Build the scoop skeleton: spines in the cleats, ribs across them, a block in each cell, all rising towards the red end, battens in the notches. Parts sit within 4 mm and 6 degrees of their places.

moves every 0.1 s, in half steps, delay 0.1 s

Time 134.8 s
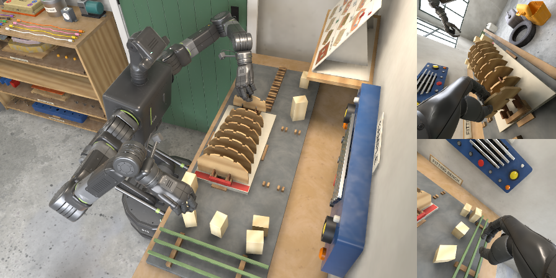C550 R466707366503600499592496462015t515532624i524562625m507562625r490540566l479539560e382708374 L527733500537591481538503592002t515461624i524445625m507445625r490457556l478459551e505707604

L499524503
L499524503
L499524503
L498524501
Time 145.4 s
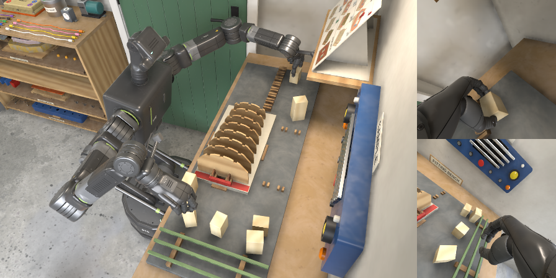C550 R467707366503600499592497462015t515532624i524562625m507562625r490540566l479539560e381708374 L586744556501600501450501414048t515486624i523423625m506423625r490460560l479460554e515706587

L441464444501538497500e486484523
L438466441501542497500e485482521
L437470439501542497500r499499499l500499498e487486516
L438472441501542497500e490490513
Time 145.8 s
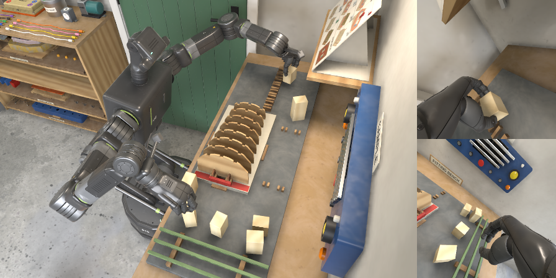C550 R466707366503600499592497462015t515532624i524562625m507562625r490540566l479539560e381708374 L576737546503600501431503428048t515485625i523423625m506423625r491459557l479459552e512703591

L437474439501542497500e494492507
L438474441501542497500r500498499e493488505
L438472441501542497500e494486502
L438472441499540498500e497486497
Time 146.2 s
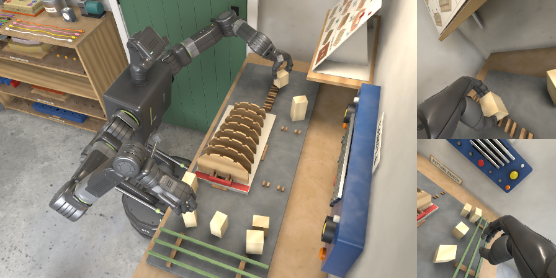C550 R467707366503600499592496462015t515532624i524562625m507562625r490540566l479539560e381708374 L564732534506600501413505451048t515485625i523423625m506423625r490458556l478458551e510701593

L438472441499540498500e499488496
L438474441501542497500e500488494
L438472443501542497500e499484492
L438474443501542497500e500484489
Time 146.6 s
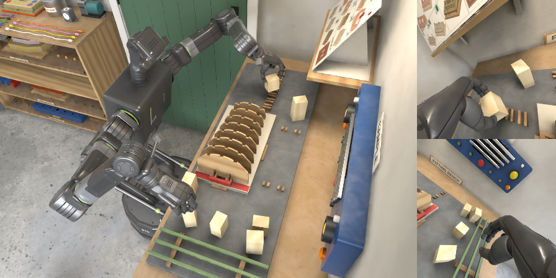C550 R467707366503600499592496462015t515532624i524562625m507562625r490540566l479539560e381708374 L551727522508600500403508477048t515485625i523423625m506423625r490457556l478458550e510698593

L440474442501542497500e502484484
L439472440500542496500e503484481
L438476441499540498500e503484481
L438480443499540498500
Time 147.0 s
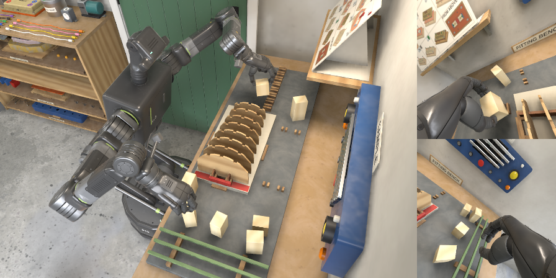C550 R466707366503600499592496462015t515532624i524562625m507562625r490540566l479539560e381708374 L540722510510599499401510505048t515485625i523423625m506423625r490457556l478458550e510695590

L441482444501540497500
L445486449500538496500
L457506463499528498500
L475524480500516500500
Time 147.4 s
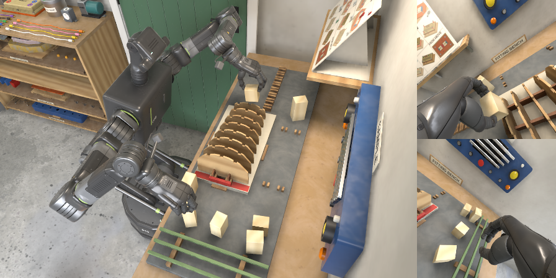C550 R466707365503600499592496462015t515532624i524562625m507562625r490540566l479539560e382708374 L528718499512599496406512532048t515485625i523423625m506423625r490457556l478458550e511692585

L491522493
L497510499498502501500
Lt499487498
hold
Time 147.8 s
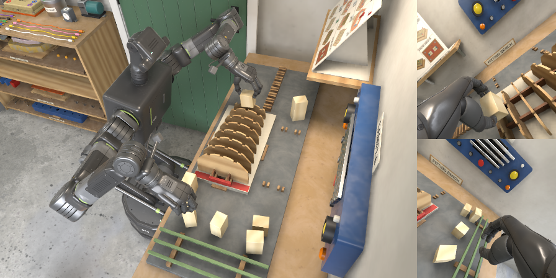C550 R467707366503600499592496462015t515532624i524562625m507562625r490540566l479539560e382708374 L525722495511599496409512539048t515485625i523423625m506423625r490457556l478458550e512694584

hold
L500496506502502499500
L500498506504502499500
L500504506
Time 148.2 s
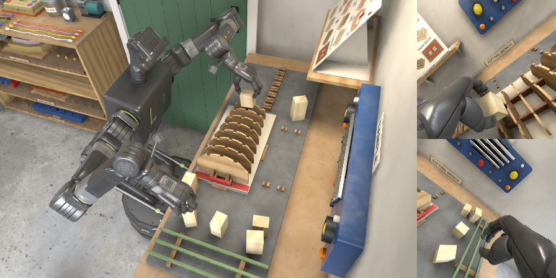C550 R466707366503600499592496462015t515532624i524562625m507562625r490540566l479539560e382708374 L525722496511599495409512539047t514485624i523423625m506423625r490457556l478458550e512694584

L499514503502500499500
L497514497t501488499i500505500
L494508491
L494508491
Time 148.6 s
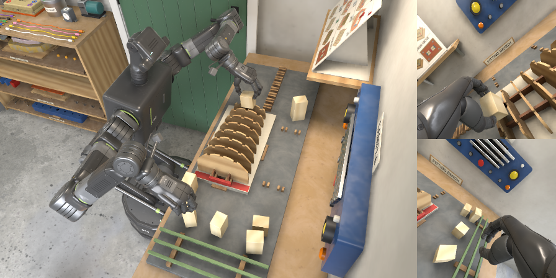C550 R466707366503600499592496462015t515532624i524562625m507562625r490540566l479539560e382708374 L525724496512599497409512540047t514485624i524423625m506423625r490457556l478458550e512694584

L497514497e500498496
L500528504
L501538508
L500538506
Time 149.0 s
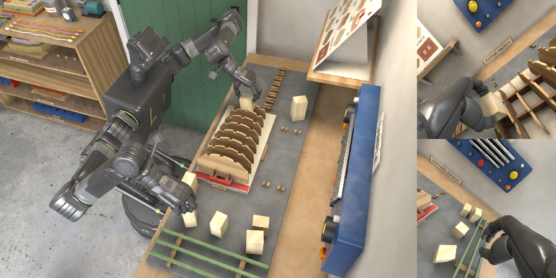C550 R466707365503600499592496462015t515532624i524562625m507562625r490540566l479539560e382708374 L524727494512599497409512540048t514485625i524423626m506423625r490457556l478458550e513695583

L500524504t502488498
L493512505
L490506506
L491506506
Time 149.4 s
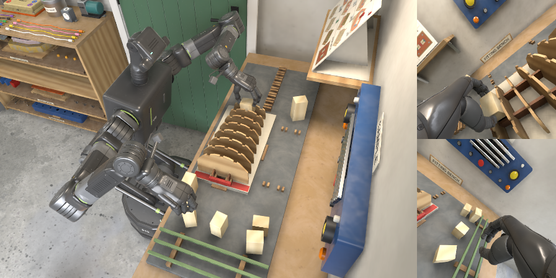C550 R467707365503600499592497462015t515532624i524562625m507562625r490540566l479539560e382708374 L524733495512599497409512540048t515485624i524423626m506423625r490457556l478458550e513698584

L497512503
L503520501503500507500
L508528499506500515500
L510534498507500517500
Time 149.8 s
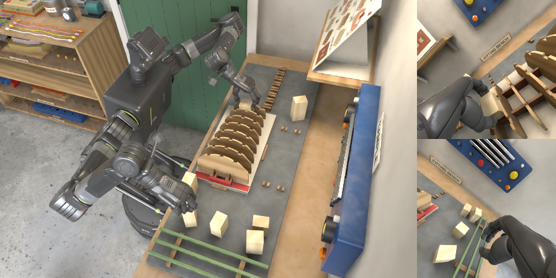C550 R466707365503600499592496462015t515532624i524562625m507562625r490540566l479539560e382708374 L524736495511599497409511540047t516485624i524422626m506423625r490457556l478458550e514699584

L510536498506500515500
L506530500
L503520501501500504500
L499510503
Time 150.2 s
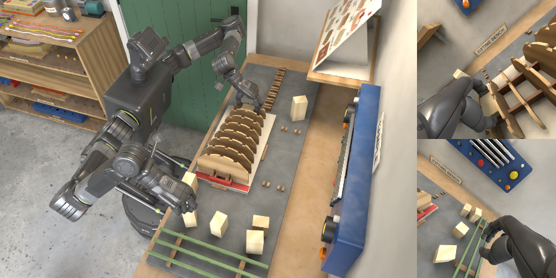C550 R467707365503600499592496462015t515532624i524562625m507562625r490540566l479539560e382708374 L525742495501600501408501540047t515485624i524422626m506423626r490457556l478458550e515702582

hold
hold
Lt500491499i500505499m500506498
L499496503t500497500i500502500m500502500
L499494503t500501500i500499500m500499500
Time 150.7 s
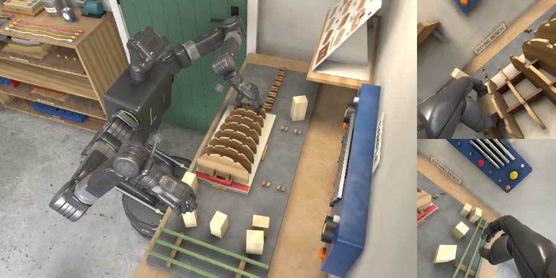C550 R466707366503600499592496462015t515532624i524562625m507562625r490540566l479539560e382708374 L525744495501600502408500540048t515485624i524423626m507423625r490457556l478458550e516703582

Lt500501500i500498500m500498500
L499494503t500501500i500498500m500498500
L499490503t500502500i500497500m500498500
L501474502t500505500i500494500m500494500r500501501l500501501e496482500
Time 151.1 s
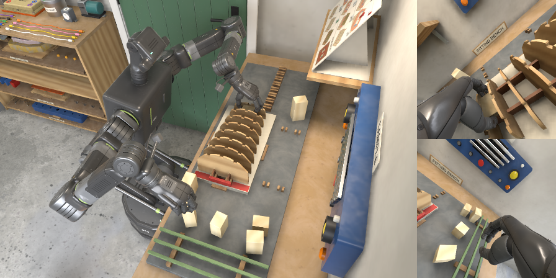C550 R466707365503600499592496462015t515532624i524562625m507562625r490540566l479539560e382708374 L525743495501600502408500540052t515487624i524420626m507421626r490457556l478458550e516702582

L505454502t500502500i500498500m500497500r500501502l501503503
L527440504500492500500t500506500i500494500m500493500r500502506l500501504
L556438506500484500500r500501504l500501503
L585454507498476501500r500501507l500501505
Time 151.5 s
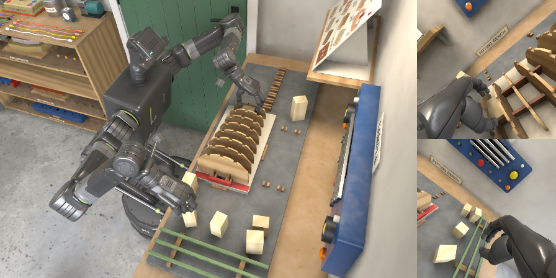C550 R466707366503600499592496462015t515532624i524562625m507562625r490540566l479539560e381708374 L527736495501600502408500538060t515491624i524416626m507416626r490458559l478460553e515699582

L603472508498472501500
L610488510500470500500r500501503l501500504e507496474
L609490508499468498500r500500501l501500502e508494467
L609488508499468498500r500500501e509498464
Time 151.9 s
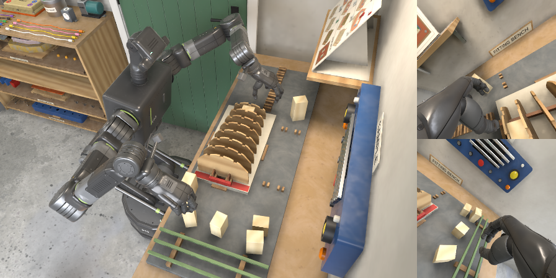C550 R467707366503600499592496462015t515532624i524562625m507562625r490540566l479539560e382708374 L546730495500600501402499521068t515495624i524412626m507412626r490460565l478461558e515697578

L607488509497470499500e510496455
L605490510497470499500
L598490508499472496500
L576500506499478498500
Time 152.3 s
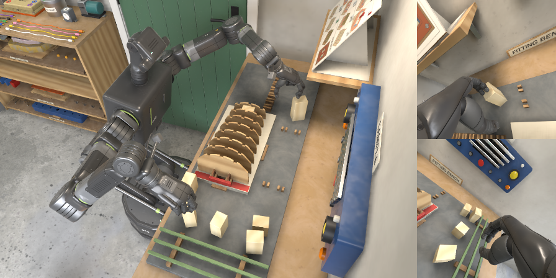C550 R466707365503600499592496462015t515532624i524562625m507562625r490540566l479539560e382708374 L567728496499600500400499500068t515495624i524412626m507412626r490460566l479461559e517696570

L549508504499486498500
L521508504
L506502504
hold
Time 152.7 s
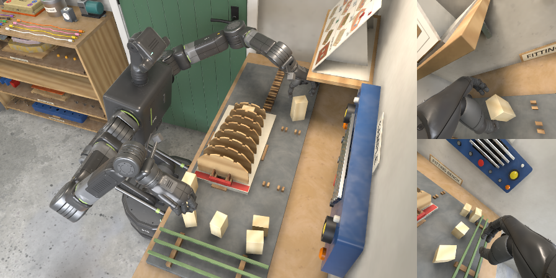C550 R467707365503600499592496462015t515532624i524562625m507562625r490540566l479539560e382708374 L579729497499600500401499489068t515495624i524412626m507412626r490460566l479461559e518697563

hold
hold
L498514501
L498530501t500497500i500502500m500503500
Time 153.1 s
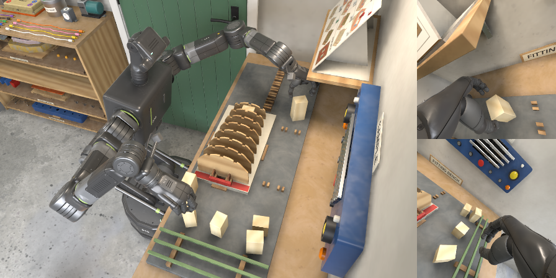C550 R466707366503600499592496462015t515532624i524562625m507562625r490540566l479539560e382708374 L579729497500600500401500489068t515495624i524412626m507412626r490460566l479461559e518698564

L499540503t500495500i500504500m500505500
L501534504
L499520503i499500500m500501500
L499506503t500493500i499503500m500503499r500500498l500500499
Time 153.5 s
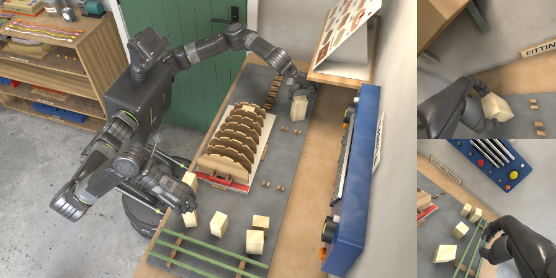C550 R467707366503600499592496462015t515532624i524562625m507562625r490540566l479539560e382708374 L579735497500600500401500489060t515491624i524415626m507416626r490460566l479461559e519701565

Lt500499500i500501500m500501500r499500500l500499500
Lt500495500i500503500m500504500r500500499l500500499
Li500503500m500504500r500500501l500500501
Lt499496500i500504500m500505500
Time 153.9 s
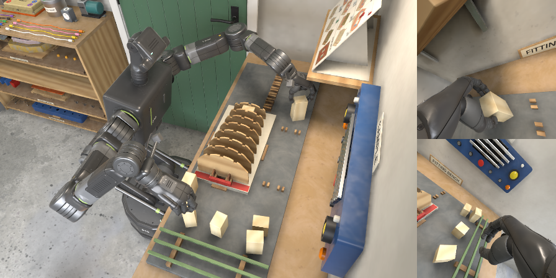C550 R466707365503600499592496462015t515532624i524562625m507562625r490540566l479539560e382708374 L579736497500600500401500489053t516486624i523417626m507419625r490460565l479461559e519701565

Lt499501500i500505500m500505500
Li500505500m499500500
Li500505500m500499500
Lt500498500i500501500m500501500
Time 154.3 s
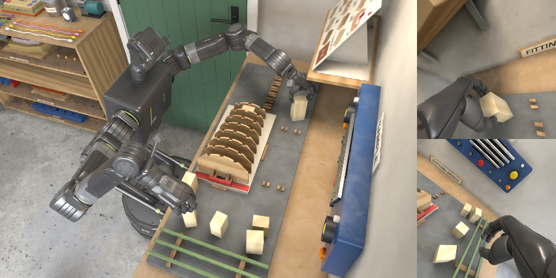C550 R466707365503600499592496462015t515532624i524562625m507562625r490540566l479539560e382708374 L579736497500600500401500489051t515487624i524422626m506421625r490460566l479461560e519701565

Lt501492499i500502499m500504499r500500499l500500499
Lt501488499i500504499m500506499r500500497l501500497
Lt501487499i499506499m500506499
Lm500507499r500500497l501499497
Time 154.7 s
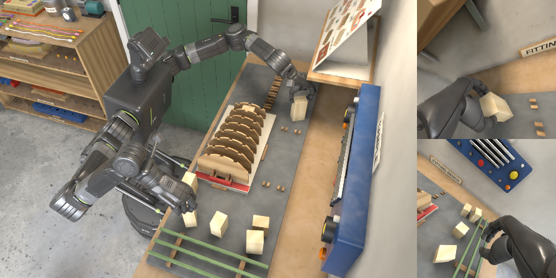C550 R466707366503600499592496462015t515532624i524562625m507562625r490540566l479539560e382708374 L579736497500600500401500489048t515485624i524423625m506422625r490460564l479461558e519701565

Li499507500r500500497l501499497
L498494501i500507499r500500497
L492474497r500500497l500500498
L483452490499502498500e495474487
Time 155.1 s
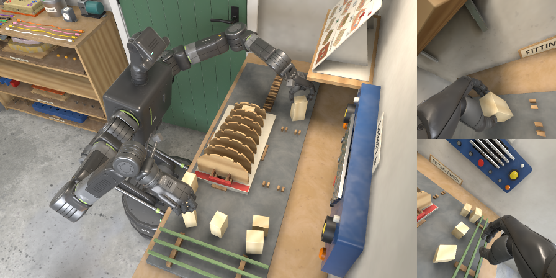C550 R466707366503600499592496462015t515532624i524562625m507562625r490540566l479539560e382708374 L579736497500600500401500489048t515486625i524423625m506423625r490460561l479460555e519701565

L458440470499508498500r500499497l500500498e491466484
L432438448501512497500e488462477
L415440433500514496500e488460466
L412442430500514496500i499505499r500499498l500499499
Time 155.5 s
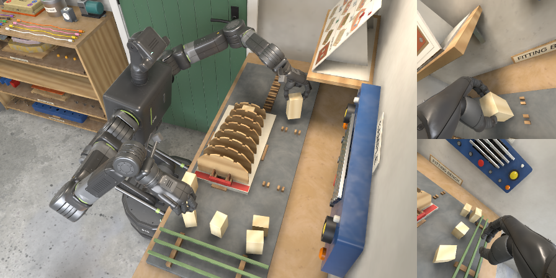C550 R466707366503600499592496462015t515532624i524562625m507562625r490540566l479539560e381708374 L570725489502600500400502495048t515486625i524423625m507423625r490459558l479460552e518696562

L412446432499516498500
L415446433499516498500
L412448432499516498500r499499499l500499499
L410448431500516496500e478462446
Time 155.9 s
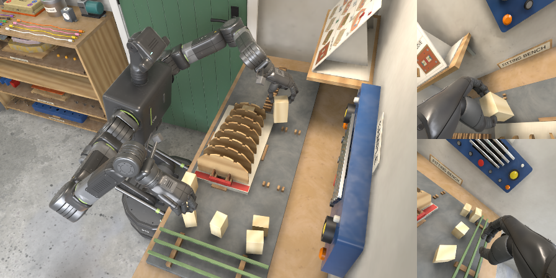C550 R467707365503600499592497462015t515532624i524562625m507562625r490540566l479539560e382708374 L553715475504600500400504505048t515486625i523423625m506423625r490458556l478459551e515689554

L407450430499516496500e475462443
L409454429499516496500e472464440
L409458429499516496500e470468437
L408458427500516496500e464468432
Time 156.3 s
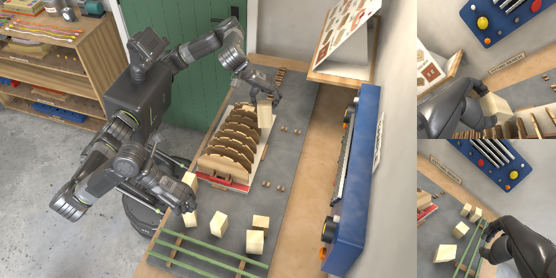C550 R466707365503600499592497462015t515532624i524562625m507562625r490540566l479539560e382708374 L535705461507600499402507516048t515486625i523423625m506423625r490458556l478458551e510682544

L406460428500516496500e462472431
L406464426499516498500e456474429
L406468428499516496500e452474433
L406474428499518496500e439462440
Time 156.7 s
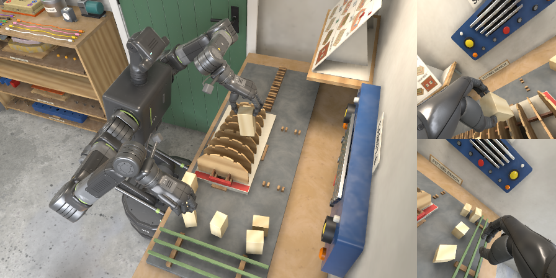C550 R466707365503600499592496462015t515532624i524562625m507562625r490540566l479539560e382708374 L516698446509600498404509527048t515486625i523423625m506423625r490458556l478458551e503676531

L406478428499518496500e425450446
L413482434499516496500e417448454
L436502453499510498500e443472465
L464520474499506498500e476494477
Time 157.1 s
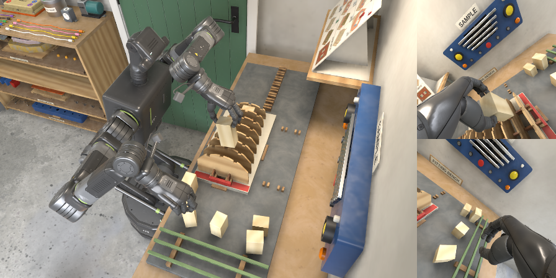C550 R466707365503600499592496462015t515532624i524562625m507562625r490540566l479539560e382708374 L499695432512599497408512537048t515486625i523423625m506423625r490458556l478458551e489667521

L486520491
L496510500
L499500503
hold
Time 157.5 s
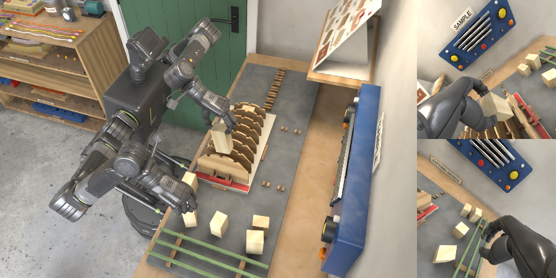C550 R467707366503600499592497462015t515532624i524562625m507562625r490540566l479539560e382708374 L496698429512599497409512539048t515486625i523423625m506423625r490458556l478458551e486666518

hold
hold
L501498502503500501500
L501500502505498502500
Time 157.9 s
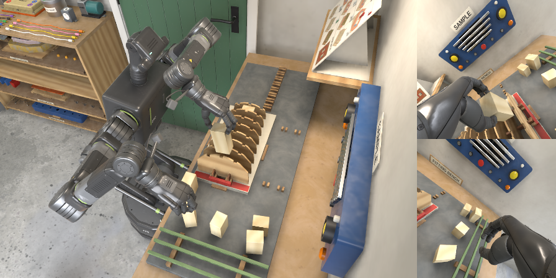C550 R466707365503600499592496462015t515532624i524562625m507562625r490540566l479539560e382708374 L496698429512599497409512539048t515486625i523423625m506423625r490458556l478458551e486666518

L500506500
L498512501
L497512499
L496508495
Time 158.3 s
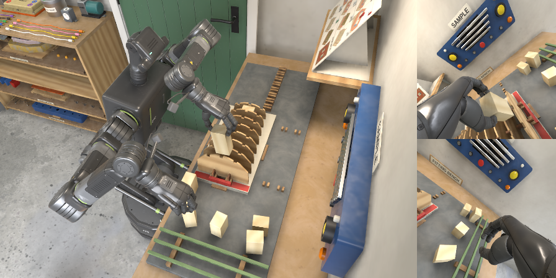C550 R466707365503600499592496462015t515532624i524562625m507562625r490540566l479539560e382708374 L496700429511599499408510538048t515486625i523423625m506423625r490458556l478458551e486667516

L496508495
L496512500
L498528505
L500544506
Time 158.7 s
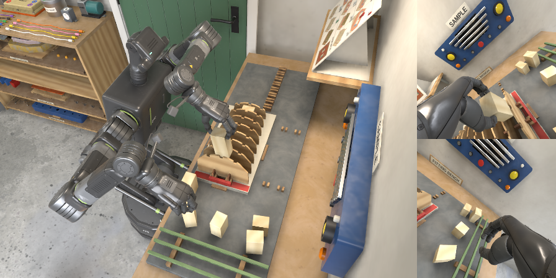C550 R466707365503600499592496462015t515532624i524562625m507562625r490540566l479539560e382708374 L495703428511599499408511538048t515486625i523423625m506423625r490458556l478458551e486668515

L500556506
L500556506e514514497
L500556504e512514497
L500552504
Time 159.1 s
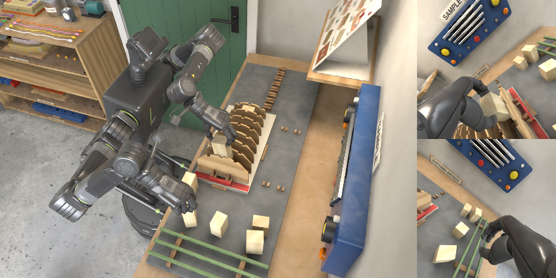C550 R467707365503600499592496462015t515532624i524562625m507562625r490540566l479539560e382708374 L496714428511599499408511538048t515486625i523423625m506423625r490458556l478458551e489671516

L500540504
L497524503e512520493
L493512505e512520491
L490506506e510518492
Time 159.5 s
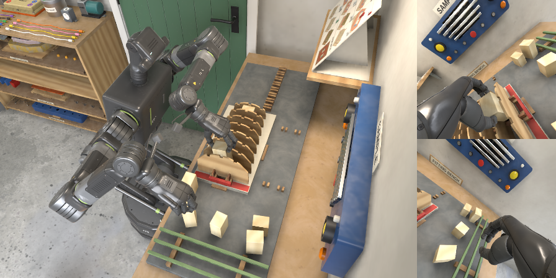C550 R466707365503600499592496462015t515532624i524562625m507562625r490540566l479539560e382708374 L495721429511599499408511538048t515486625i523423625m506423625r490458556l478458551e492673515

L491506506
L497510503501500502500
L506518500503500507500
L516526496506500515500
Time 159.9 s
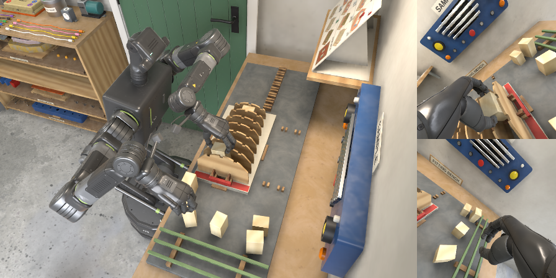C550 R466707366503600499592496462015t515532624i524562625m507562625r490540566l479539560e382708374 L495723429510599499408510538048t515485625i523423625m506423625r490458556l478458551e494676515

L519532494507500517500
L516534496505500513500
L508528499503500507500
L503520503501500504500
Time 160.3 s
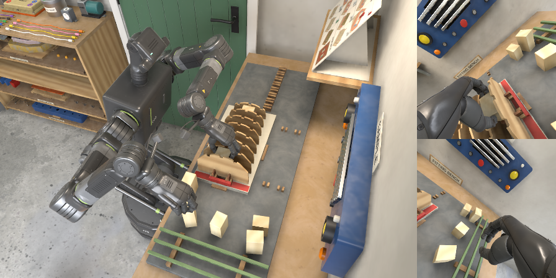C550 R467707365503600499592497462015t515532624i524562625m507562625r490540566l479539560e382708374 L498730428501600503408499538048t515485625i523423625m506423625r490458556l478458551e497681513

Lt499488498i500505500r500499500
hold
hold
L499500503
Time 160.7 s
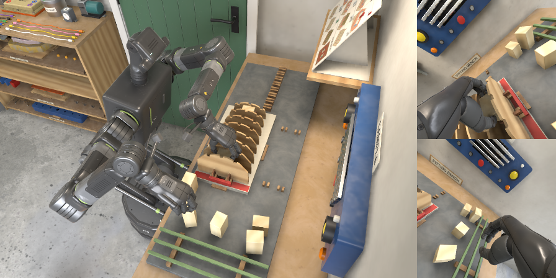C550 R466707366503600499592496462015t515532624i524562625m507562625r490540566l479539560e382708374 L498732428500600504408498538048t515485624i524423625m506423626r490457556l478458551e497683513

R499498503t500497500i500503500m500503500 Lt500491499i500504500m500505499
R499502507500508500500t500491500i500509500m500509500 L499498503t500497500i500501500m500502500
R498510512502518499500t500486500i500514500m500513500 L499496503t500501500i500499500m500499500
R498518516502528499500t500483500i500516500m500516500 Lt500501500i500498500m500498500
R497522519502536499500t500482500i500517500m500517500 L499494503t500501500i500498500m500498500
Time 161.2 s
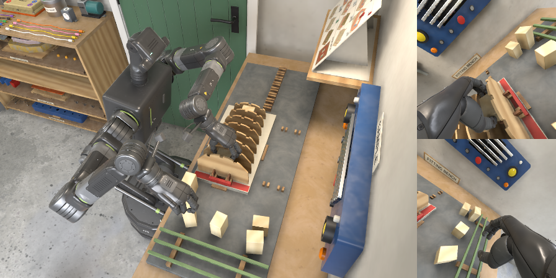C550 R466708367503600499589497455037t515521624i524574625m507573625r490540566l479539560e382708374 L498732428500600504408498538050t515487624i524422626m507422626r490457556l478458551e497683513

R496524521501540497500i500512500m500513500 Lt500502500i500497500m500498500
R496524523503542497500m500507500 L499490503t500505500i500494500m500494500r500501501l500501501
R496524523504540499500 L498472505r500501502
R497524520504540499500 L499448509r500502506l501502505
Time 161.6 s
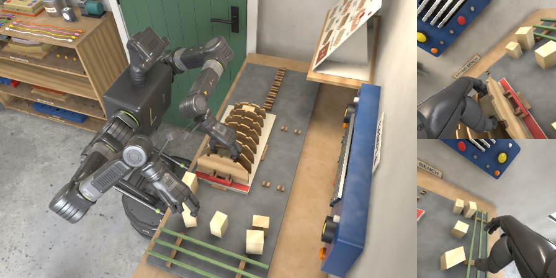C550 R466714370505600500574496433067t515506624i524588625m507588625r490540566l479539560e381710374 L498731428500600504408498538058t514490624i524417626m507417626r490458556l478459551e497683513

R497526520504542499500 L510434535r500501504l501501504e499470529
R496526523504542499500 L521432563t501500500r500501507l501502504e512466558
R497526525502542499500 L530452591l501501503e528472581
R497526525502542499500 L536472606r500501503e538486595
